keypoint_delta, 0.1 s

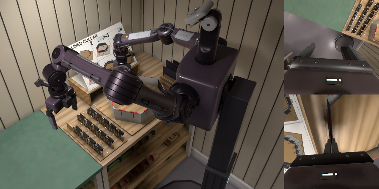R -124 1176 1478, 0 100 0, 72 0 -70, 2. L -305 846 818, 0 100 0, 49 0 87, 110. Base. Camera 1313, 0 67 75, 100 0 0

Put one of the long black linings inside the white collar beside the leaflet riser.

R499516500504499498497499504 L501500500499500499499500499 B500500500
